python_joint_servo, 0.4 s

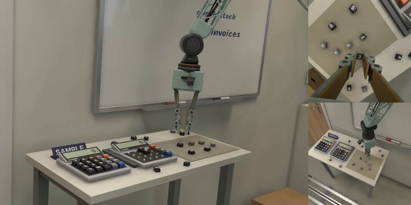R joints 38 46 108 0 26 -80, 620 -458 864, 1 0 -100, 67 -75 1, 19. Torso joints 152. Base. Camera 1763 560 1248, -68 -71 -19, -73 68 8
arm.servo_j([0.660, 0.796, 1.884, 0.005, 0.454, -1.395])
arm.gripper.move(0.019)
torso.move(0.152)
base.move(0.000, 0.000, 0.000)

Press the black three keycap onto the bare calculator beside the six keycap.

arm.servo_j([0.580, 0.814, 1.777, -0.008, 0.552, -0.710])
arm.gripper.move(0.000)
